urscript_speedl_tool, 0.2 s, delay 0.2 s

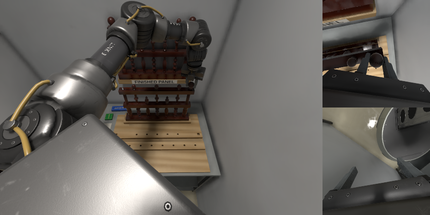R 206 987 -296, -1 100 2, -77 -2 64, 110. L 168 482 572, 9 99 13, 92 -3 -40, 34. Base. Head 39 50. Camera 1609, 0 76 64, 100 0 0

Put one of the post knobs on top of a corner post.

speedl(in_tool([0.000, 0.000, 0.000, 0.00, 0.00, 0.00]), a=5) # right
rq_move(0) # right
speedl(in_tool([0.007, -0.003, 0.001, 0.04, -0.03, -0.13]), a=5) # left
rq_move(254) # left
set_base([0.000, 0.000, 0.00])
set_head([0.00, 0.00])
